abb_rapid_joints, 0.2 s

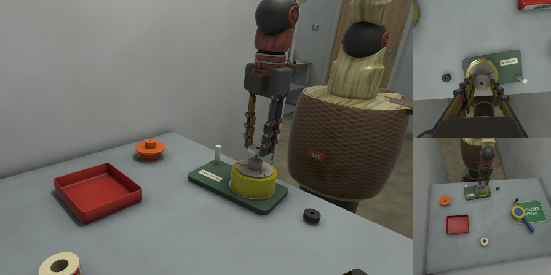R joints -1 15 29 99 0 37 0, 563 14 140, 0 0 -100, 3 -100 0, 39. Torso joints 265. Base. Camera 1083 379 396, -64 -67 -37, -74 67 6
MoveAbsJ [-1.5,15.3,28.7,98.8,-0.2,36.9,-0.1], vmax, fine, tool0;
g_MoveTo 39.0;
Set_torso [265.2];
Set_base [0.0,0.0,0.0];

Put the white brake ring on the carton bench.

MoveAbsJ [-2.3,14.6,27.5,98.2,-0.3,39.4,0.1], vmax, fine, tool0;
g_MoveTo 29.4;
